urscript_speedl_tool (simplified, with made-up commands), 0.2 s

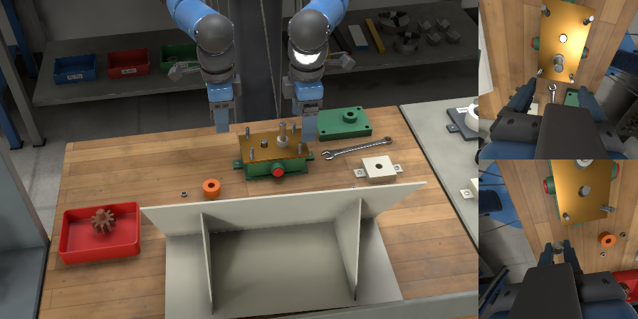R -70 755 894, 0 100 0, 13 0 -99, 23. L 108 738 866, 0 100 0, -12 0 99, 84. Base. Camera 839, -3 70 72, 100 4 0

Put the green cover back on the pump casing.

right: speedl(in_tool([0.170, 0.115, -0.081, 0.01, 0.00, 0.00]), a=5)
right: rq_move(255)
left: speedl(in_tool([-0.097, 0.028, 0.010, 0.00, 0.00, 0.00]), a=5)
left: rq_move(0)
set_base([0.000, 0.000, 0.00])
